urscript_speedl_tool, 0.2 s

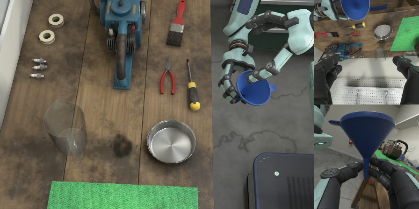R 259 1293 839, -7 3 -100, -95 -31 6, 13, tips 0 -19 176, 15 16 178, -15 16 178. L 248 971 770, -66 74 14, -13 7 -99, 132, tips 0 78 177, 15 -77 178, -15 -77 178. Camera 1999, 0 85 53, 100 0 0

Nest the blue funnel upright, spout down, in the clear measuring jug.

speedl(in_tool([0.118, 0.193, 0.006, -0.12, 0.28, 0.79]), a=5) # right
rq_move(255) # right
set_thumb([0.000, 0.000, 0.000]) # right
set_index([0.000, 0.000, 0.000]) # right
set_middle([0.000, 0.000, 0.000]) # right
speedl(in_tool([0.060, -0.072, 0.165, 0.03, -0.37, 0.10]), a=5) # left
rq_move(33) # left
set_thumb([0.000, 0.000, 0.000]) # left
set_index([0.000, 0.000, 0.000]) # left
set_middle([0.000, 0.000, 0.000]) # left
